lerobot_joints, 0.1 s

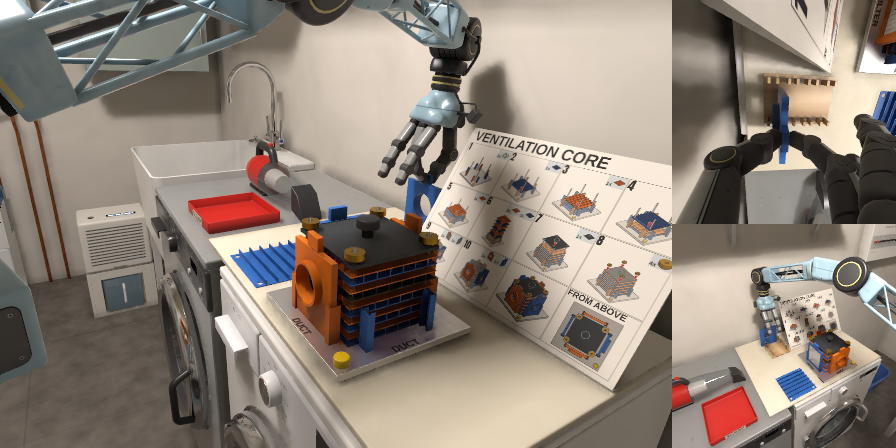R joints 15 64 30 44 -24 82 -156, 945 -59 165, -9 5 -99, -94 32 10, 3, tips 0 -13 175, 30 99 175, 0 13 177, -30 99 175. Torso joints 530. Base. Camera 92 -519 402, 71 60 -36, 65 -76 3
{"j1.pos": 15.1, "j2.pos": 63.8, "j3.pos": 30.1, "j4.pos": 44.2, "j5.pos": -24.1, "j6.pos": 82.1, "j7.pos": -155.8, "grip.pos": 2, "thumb_x.pos": 0.0, "thumb_y.pos": -13.3, "thumb_z.pos": 175.0, "index_x.pos": 30.3, "index_y.pos": 99.1, "index_z.pos": 175.0, "middle_x.pos": 0.0, "middle_y.pos": 13.2, "middle_z.pos": 177.4, "ring_x.pos": -30.3, "ring_y.pos": 99.1, "ring_z.pos": 175.0, "t1.pos": 529.9, "forward.pos": 0.0, "left.pos": 0.0, "turn_left.pos": 0.0}

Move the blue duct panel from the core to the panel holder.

{"j1.pos": 15.2, "j2.pos": 63.7, "j3.pos": 30.1, "j4.pos": 44.4, "j5.pos": -24.1, "j6.pos": 82.0, "j7.pos": -155.7, "grip.pos": 0, "thumb_x.pos": 0.0, "thumb_y.pos": -14.4, "thumb_z.pos": 175.1, "index_x.pos": 30.3, "index_y.pos": 99.0, "index_z.pos": 175.1, "middle_x.pos": 0.0, "middle_y.pos": 13.3, "middle_z.pos": 178.5, "ring_x.pos": -30.3, "ring_y.pos": 99.0, "ring_z.pos": 175.1, "t1.pos": 530.0, "forward.pos": 0.1, "left.pos": 0.0, "turn_left.pos": 0.0}
